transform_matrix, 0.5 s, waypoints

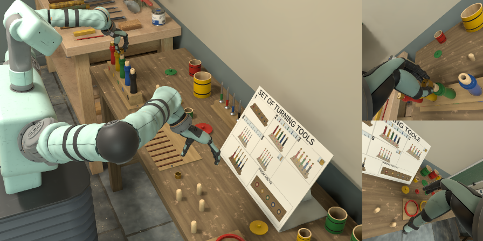R 463 -322 266, 0 0 -100, 78 -63 0, 81, tips 13 -10 103, 18 89 104, 3 90 105. L 506 549 193, 0 0 -100, -90 -44 0, 15, tips 13 -23 104, 20 -50 106, 5 -51 105. Base. Camera -11 -1264 1146, 33 74 -58, 91 -40 0
right matrix: 0.629 0.777 -0.002 0.463 0.777 -0.629 0.002 -0.322 0.001 -0.003 -1.000 0.266; gripper: 0.081; thumb: 0.013 -0.010 0.103; index: 0.018 0.089 0.104; middle: 0.003 0.090 0.105
left matrix: 0.435 -0.900 0.001 0.506 -0.900 -0.435 0.002 0.549 -0.001 -0.002 -1.000 0.193; gripper: 0.015; thumb: 0.013 -0.023 0.104; index: 0.020 -0.050 0.106; middle: 0.005 -0.051 0.105
base: 0.000 0.000 0.000

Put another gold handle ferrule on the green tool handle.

right matrix: 0.629 0.777 -0.002 0.463 0.777 -0.629 0.004 -0.322 0.002 -0.004 -1.000 0.266
left matrix: 0.436 -0.900 0.001 0.506 -0.900 -0.436 0.002 0.547 -0.002 -0.002 -1.000 0.181; gripper: 0.000; thumb: 0.015 -0.035 0.101; index: 0.019 -0.043 0.103; middle: 0.005 -0.046 0.103
